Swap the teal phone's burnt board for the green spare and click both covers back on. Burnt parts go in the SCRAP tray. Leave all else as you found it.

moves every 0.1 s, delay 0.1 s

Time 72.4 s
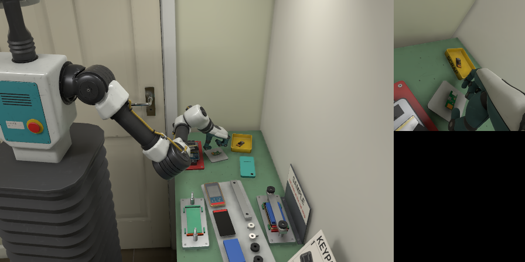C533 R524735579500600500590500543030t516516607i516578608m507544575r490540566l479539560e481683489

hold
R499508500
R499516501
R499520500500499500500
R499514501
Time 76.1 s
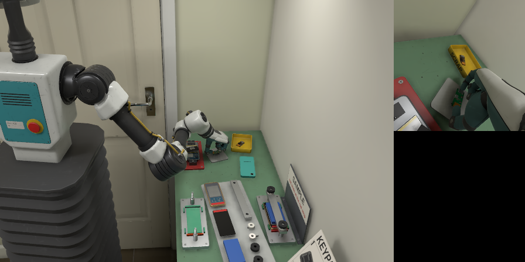C533 R524739579500600500590500544022t517521607i517572608m507544565r491541557l479540552e480685490

R473480512500511500500
R461490517500515500500
R456496520500518500500i501494498m500501499r500502499l500501499
R456498520499518500500
R458499519499518500500
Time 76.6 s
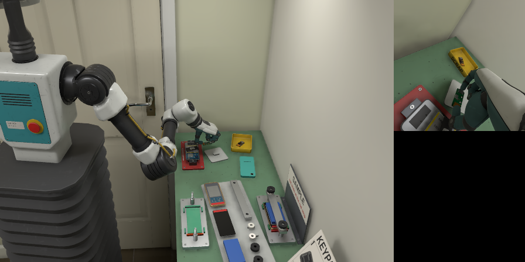C533 R510733586500600501597500524022t517521607i517572608m507545563r490542556l478541551e463695503

R465502515499515500500
R475507510500510500500
R487508505500505500500
hold
hold
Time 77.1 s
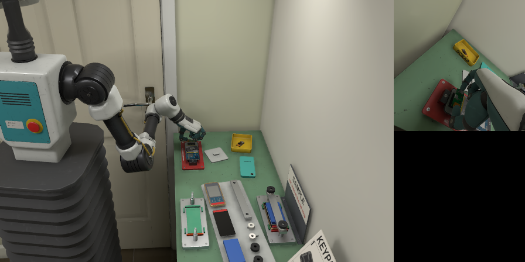C533 R498735591500600500600500506023t517521607i517572608m507546562r490543556l478542551e450699513

hold
hold
R498502499
R497506499500499500500
R498508499
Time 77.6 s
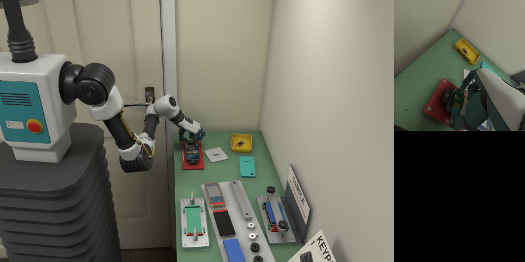C533 R497737591500600500600500506023t517521607i517572608m507546562r490543556l478542551e449699513

R499506500
hold
hold
hold
R499499500t500503499i500495498
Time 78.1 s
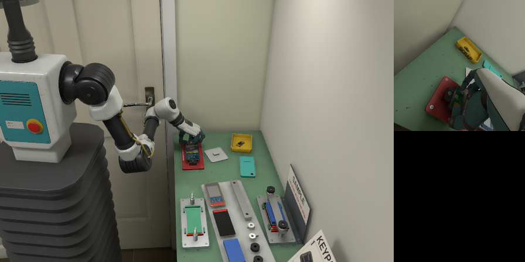C533 R497739591500600500600500507023t517521607i517572608m507546562r490543556l478542551e449699512

Rt500501500i500498500
Rt500499500i500501500
Rt499497500i500504500
Rt498495500i500506500
Rt499496500i499506499m500499505r500498504l500498504
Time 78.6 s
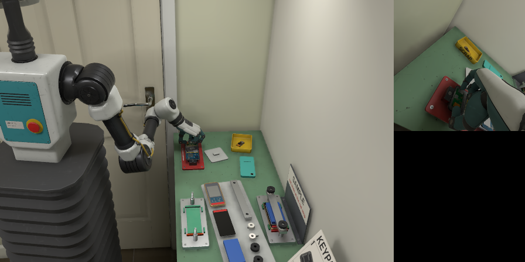C533 R497739591500600500600500507027t516518607i517575608m507546562r490543556l478542551e449699512

Rt500498500m500499506r500499503l500499503
Ri499501500m500500506r500498507l501498506
Rm500500506r500500504l501499503
Rm500499505r500500504l500500502
Rm500499504r500500502l500500502
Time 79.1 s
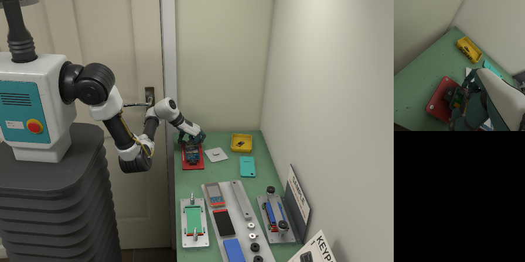C533 R497739591500600500600500507030t516516607i516578608m507544572r490541563l479539556e449699512

Rm500499503r500500502
hold
Rr500500502l500500502
R499494500r500499501
R499487500
R499480500r500499501
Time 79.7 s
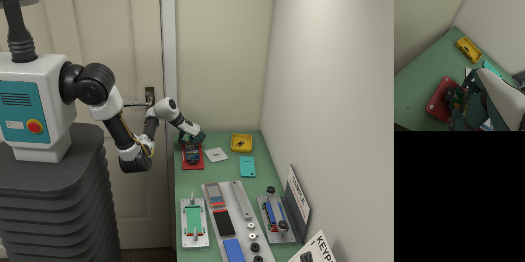C533 R497737591500600500600500507030t516516607i516578608m507543574r490541565l478539559e449699512

R499478499l501500500
R499482499
hold
R499496500
hold
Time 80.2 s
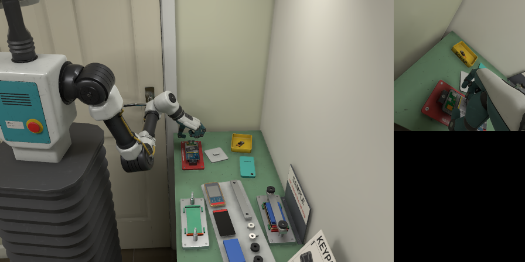C533 R497731591500600500600500507030t516516607i516578608m507543574r490540566l479539559e451698513

hold
hold
Rt501498504i500503505m499500504
Rt502492512i502512514m499505522
Rt500482516i504521516m498522542
Rt497476511i505522510m499555544
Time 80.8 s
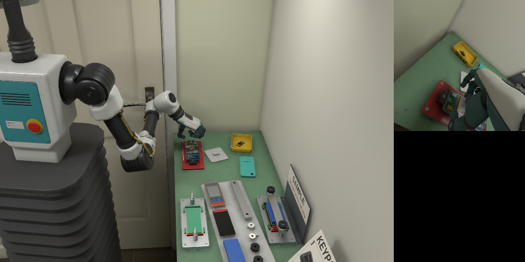C533 R497731591500600500600500507046t517508619i517591622m505547597r490540566l479539559e451698513

Rt499481505i505511504m499553529
Rt500489500i505504500m503540509
Rt500496500i503502500m502518500
hold
hold
